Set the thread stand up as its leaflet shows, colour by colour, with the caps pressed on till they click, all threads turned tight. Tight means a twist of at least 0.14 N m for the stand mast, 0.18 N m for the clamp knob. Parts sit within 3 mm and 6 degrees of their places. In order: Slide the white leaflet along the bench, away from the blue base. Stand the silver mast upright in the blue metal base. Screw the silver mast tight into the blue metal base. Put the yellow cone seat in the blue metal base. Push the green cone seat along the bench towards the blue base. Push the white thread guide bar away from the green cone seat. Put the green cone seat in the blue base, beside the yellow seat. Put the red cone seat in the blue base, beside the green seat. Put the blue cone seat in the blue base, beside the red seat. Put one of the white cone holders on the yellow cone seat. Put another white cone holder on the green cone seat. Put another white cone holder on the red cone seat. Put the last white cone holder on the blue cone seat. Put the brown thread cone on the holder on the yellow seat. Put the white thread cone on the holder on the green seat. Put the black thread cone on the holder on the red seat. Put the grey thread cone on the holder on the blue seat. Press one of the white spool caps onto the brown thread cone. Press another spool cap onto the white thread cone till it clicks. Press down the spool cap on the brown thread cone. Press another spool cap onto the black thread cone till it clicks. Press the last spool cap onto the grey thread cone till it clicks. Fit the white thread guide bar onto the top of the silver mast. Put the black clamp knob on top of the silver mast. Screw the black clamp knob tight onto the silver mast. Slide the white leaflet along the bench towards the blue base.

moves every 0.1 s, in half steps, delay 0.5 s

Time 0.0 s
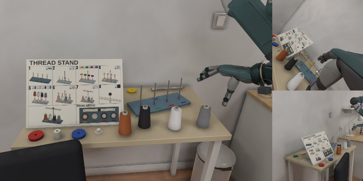C526 R570573398466588532443454568096t515488623i521606624m504606625e565477410

hold
B500500502
B500500506
B500500514
B500500521
B500500528
B500500534
B500500541
B500500548
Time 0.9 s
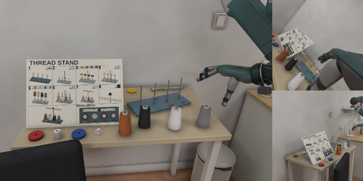C526 R569573397466588532442454567096t515488623i521606624m504606625e563477409

R498500499 B500500554
B500500559
B500500563
B500500568
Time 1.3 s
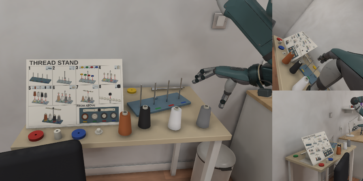C526 R564573392463588528436454561096t515488623i521606624m504606625e557477403

B500500573
B500500578
B500500581
B500500583
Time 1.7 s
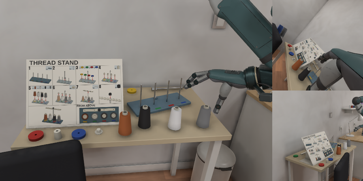C526 R555573381459588522427454550096t515488623i521606624m504606625e546477391

B500500585
B500500588
B500500590
B500500590
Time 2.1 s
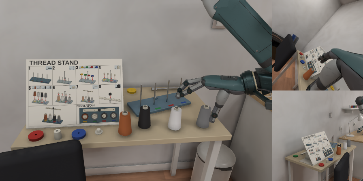C526 R546573365455588512418454533096t515488623i521606624m504606625e535477373

B500500590
B500500590
B500500590
B500500588
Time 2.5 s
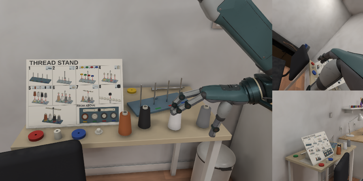C526 R541573345453588501412454511096t515488623i521606624m504606625e528477350

B500500586
B500500583
B500500580
B500500577
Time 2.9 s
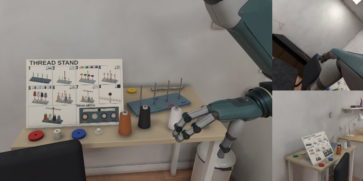C526 R541573324455588489412454489096t515488623i521606624m504606625e527477325

B500500573
B500500569
B500500564
B500500558
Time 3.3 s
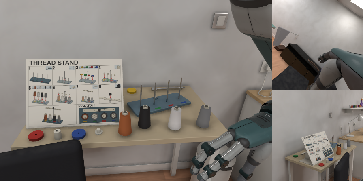C526 R545573304459588479417454468096t515488623i521606624m504606625e532477303

B500500552
B500500547
B500500541
B500500534
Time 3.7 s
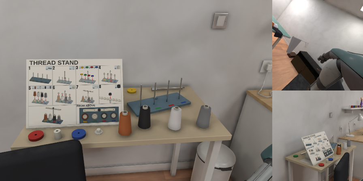C526 R553573289464588471425454452096t515488623i521606624m504606625e540477285

B500500527
B500500520
R499500502 B500500513
hold
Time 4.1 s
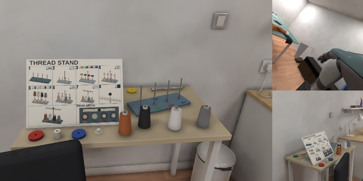C526 R559573280468588466433454442096t515488623i521606624m504606625e547477274

hold
hold
hold
B503500492
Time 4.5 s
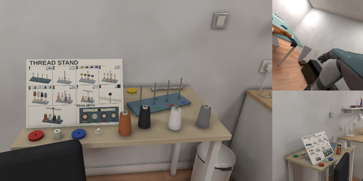C526 R563573276470588464436454438096t515488623i521606624m504606625e551477269

B507500481
B511500468
B515499458
B518499448
R499500502 B522499439
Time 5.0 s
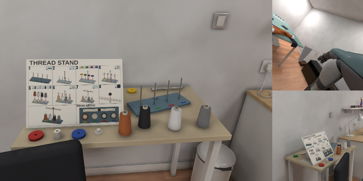C526 R562573276470588464436454439096t515488623i521606624m504606625e550477270

B524499432
B527498425
B528498419
B529498417
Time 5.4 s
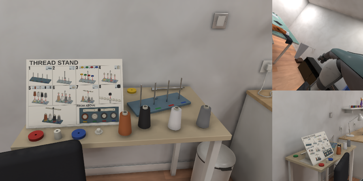C526 R551573283466588468430454446096t515488623i521606624m504606625e538477278

B529498417
B530497416
R500500502 B529498418
B528498423
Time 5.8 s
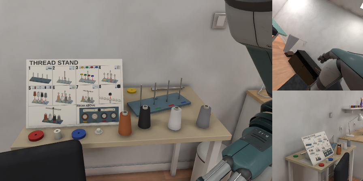C526 R531573298460588476420454462096t515488623i521606624m504606625e517477296

B525498429
B523498433
B520498443
B518499453
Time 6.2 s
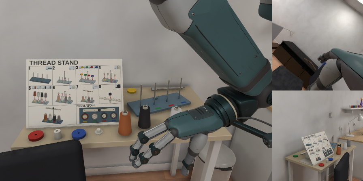C526 R513573320456589486413454482096t515488623i521606624m504606625e499477321

B514499463
B510499473
R502498498 B505499484
hold
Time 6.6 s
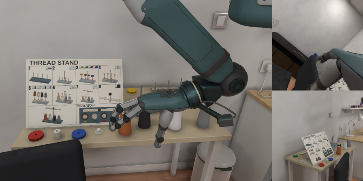C526 R503573341454589495411454499096t515488623i521606624m504606625e490477344

hold
hold
hold
hold
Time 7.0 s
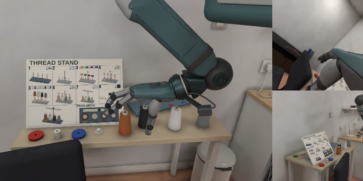C526 R500573350454589499412454506096t515488623i521606624m504606625e487477355

Rm500499500
Ri498500500m500488501
Ri496500500m500457488
Ri495500500m501442464
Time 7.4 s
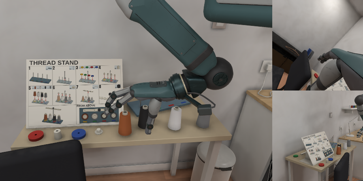C526 R500573350453588499412454506096t515488623i521606624m504606625e487477355

Rm502457455
Ri498500500m502480466
Rm501495485
Rm500498493
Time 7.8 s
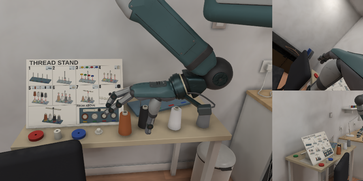C526 R500573350453588499412454506094t515488623i519605624m504588625e487477355

Rm500500495
R499500504500502498500t500510501i500490501
R497500515497508497500t500512501i500489501
R496502529493516497500t500514501i500486501
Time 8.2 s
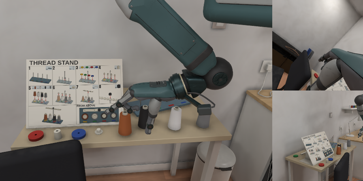C526 R500573350453588499412454506072t515488623i516605624m506544579e487477355

R493504544489524498500t500512500i500487500
R492504557486530501500t500513500i500487500
R491504561482534504500t500513500i500488500
R491504563481536506500t500512500i500488500
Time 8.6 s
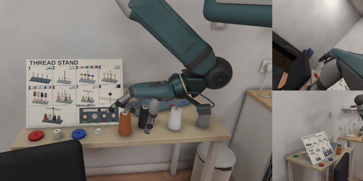C526 R500573351454589499411455509059t515496624i516596625m506544575e487476356

R493504561481534508500t500510500i500488500
R495504560479534509500t500509500i500495500
R496504558480534510500t500503500
R496504558480532512500t500506499i500491499m500500499
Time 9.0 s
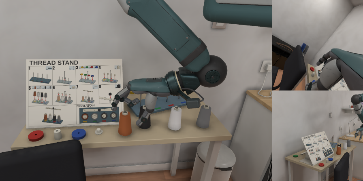C526 R498574361454589499415456530036t515511624i516581625m506544575e488475369

R496506556480532512500t500502500i499498500m500500499
R498506556478530513500t500509498i500492498
R498506556479530515500t500500501i500502500m500500501
R500506555479530517500t500499500
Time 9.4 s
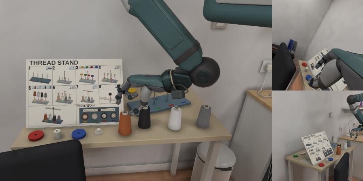C526 R496574373448585498428458556021t515522625i516572625m506544574e492475382

R499506553479528517500
R499506553477528517500
R499506553478528519500t500499500
R501506553478528519500
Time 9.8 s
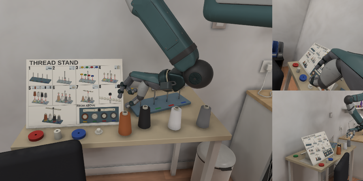C526 R495575385440580498447462575012t515528624i516565624m506544574e497475392

R501506553478526519500
R501506553478526519500
R503506553478526521500
R504506554478526521500
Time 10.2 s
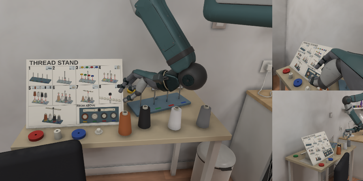C526 R494576395429571499468470590016t515525624i516568625m506544575e502476400

R504506554480524523500
R502506555480524523500
R503508553478524523500
R504508554479524525500
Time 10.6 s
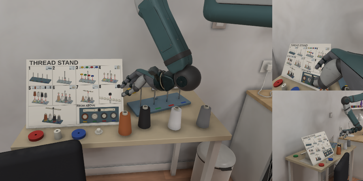C526 R494577406420560502489482598017t515524624i516568625m506544575e507477407

R504508556479522525500
R504508556481522525500
R506508558481522525500
R507508560481522527500
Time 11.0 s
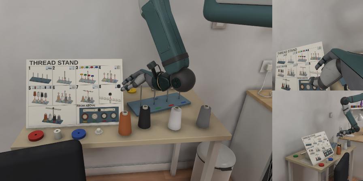C526 R494578417412547508507497600017t515524624i516568625m506544575e512478412

R507508562479522527500
R508510564481522527500
R509510570482522529500
R509514570483522526500
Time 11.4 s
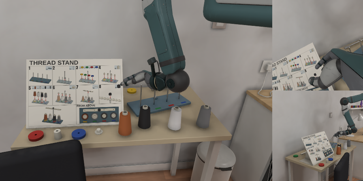C526 R494579429407532517522514597017t515524624i516568625m506544575e516479416

R510518567487520523500
R510524557489516517500
R509528541492510510500
R505526523495506505500
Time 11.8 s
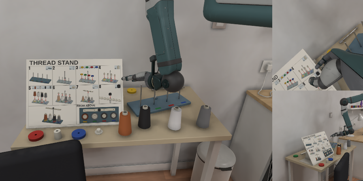C526 R495581442405516528532532589017t515524624i516568625m506544575e521481419

hold
R503504503
hold
hold
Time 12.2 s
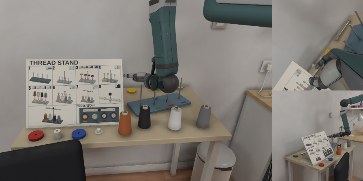C526 R496585454407506537536544582017t515524624i516568625m506544575e526485421

hold
R487502497500496500500
R474506493500494500500
R465508489500492500500
R465510489500492500500t500504500i499497500
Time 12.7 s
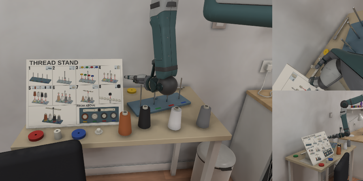C526 R497587455408505539537545581017t515524624i516568625m506544575e527487421

R467508489500492500500
R471506490500494500500t500504500i500496500
R480502494t500504500i500496500
R493502497500498500500t500501500i500499500
Rt500504499i500496499m500500498
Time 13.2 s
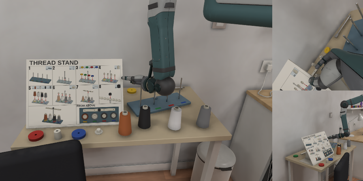C526 R491588454406505535533545583017t515524624i516568625m506544575e524488419

R500500500t500501500i500499500m500500499
Rt500504499i500495499m500500498
Rt500499500i500501500m500500501
Rt500503499i500497499m500500499
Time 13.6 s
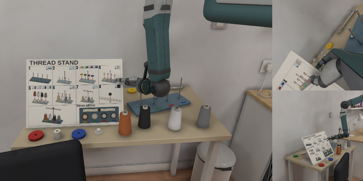C526 R487589452405505531530545584009t515529624i515564625m506544575e522489417

Rt500499501i500501501m500500501
Rt500503500i500497500m500500499
Rt500506498i501494498m500500497
Rt500499500i500501500m500500501
Rt500501500i500499500m500500501
Rt500499502i500501502m500500503
Rt500501501
Rt500503501i500497501
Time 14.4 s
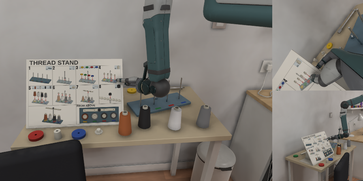C526 R487589452405505531530545584003t515533624i516560625m506544573e522489417

Rt500504500i500495500
Rt500505500i501494500
Rt500502500i501495500
Rt500504498i501496498m500500499
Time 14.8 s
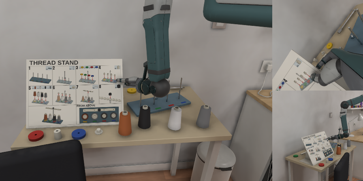C526 R487589452405505531530545584001t515535624i516559626m506543574e522489417

Rt500508497i501491496m500500497
Rt501511496i501491495
Rt501511497i501493497m500500497
Rt501512496i501495497m500500497
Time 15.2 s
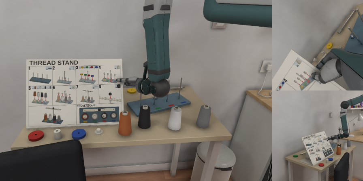C526 R487589452405505531530545584000t515537625i516555627m506544574e522489417

Rt501509497m500500497
hold
Ri501493497m500500497
hold
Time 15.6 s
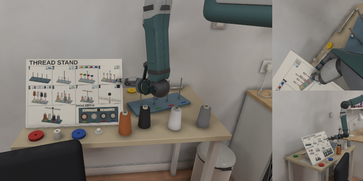C526 R486589452405505531530545584000t515538624i517552625m506544571e522489417

hold
R498500500m500500497
R494500499
R490500500500498500500
R488500501t501507498m500501498
R490500500500498500500
hold
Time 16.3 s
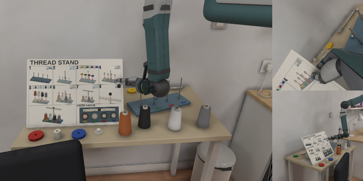C526 R486589452405505531530545584000t516539624i516553625m506544566e522488417

hold
hold
R492500500500498500500
R481500498500496500500
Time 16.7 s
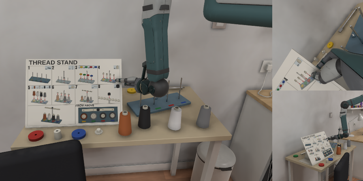C526 R484589452405505530529545585000t516539624i516553625m507544563e521488416

R469500497500494500500
R462500494500494502500
R460500494500492502500
R460500494500492502500
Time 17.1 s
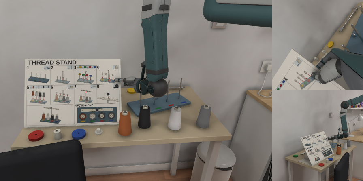C526 R484589452405505529528545585000t516539624i516553625m507545563e520488416

R460500494500492500500
R459500492500492500500
R462500494500494500500
R464500493500494502500
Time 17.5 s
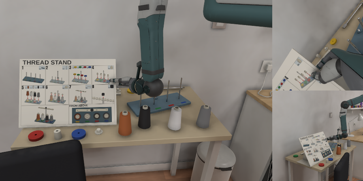C526 R476589450403504525524545586000t516539624i516553625m507545563e518489413

R469500497500496502500
R476500495500496500500
R487500497
R496498499
